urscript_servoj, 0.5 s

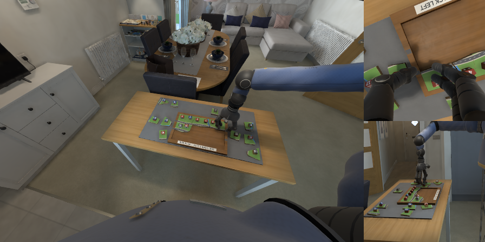R joints 96 53 -112 121 -73 -6 104, 621 -303 88, 0 1 -100, 62 79 1, 34, tips 0 -29 177, 15 27 178, -15 28 178. Torso joints 767. Base. Camera 133 -9 758, 64 -1 -77, -2 -100 0
servoj([1.6674, 0.9337, -1.9473, 2.1032, -1.2761, -0.1066, 1.8092])
rq_move(199)
set_thumb([0.000, -0.029, 0.177])
set_index([0.015, 0.027, 0.178])
set_middle([-0.015, 0.028, 0.178])
set_torso([0.767])
set_base([0.000, 0.000, 0.0000])

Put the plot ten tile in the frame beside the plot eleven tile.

servoj([1.6285, 1.0722, -1.9100, 2.1007, -1.3051, -0.1207, 2.3705])
set_torso([0.774])
